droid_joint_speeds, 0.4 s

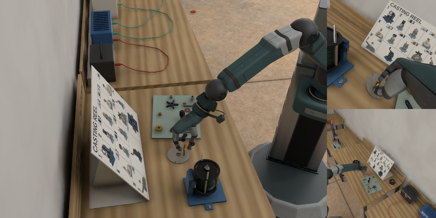R joints 42 38 81 22 20, 590 -445 46, 18 11 -98, 53 -85 0, 9, tips 15 30 124, 16 64 126, 6 44 74. Torso joints 476. Base. Camera 1394 -198 969, -69 -28 -66, -38 92 0

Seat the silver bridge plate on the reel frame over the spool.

[0.00, 0.00, 0.00, 0.00, 0.00, 1.00, 0.000, 0.017, 0.000, 0.003, -0.023, 0.000, 0.000, 0.000, 0.000, 0.000, 0.000, 0.000, 0.000]
